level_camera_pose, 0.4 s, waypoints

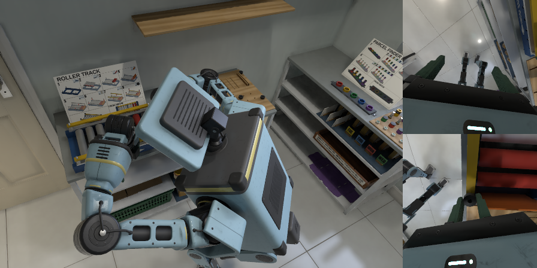R -126 999 895, 0 100 0, -67 0 74, 29. L -204 815 546, 0 100 0, 31 0 95, 110. Base. Camera 1880, 5 75 66, 100 -7 0
R469750474500600500433500574029 L449704386500600500531500595110 B500500500

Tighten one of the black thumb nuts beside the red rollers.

R469750474499600500517500598026 L449704387
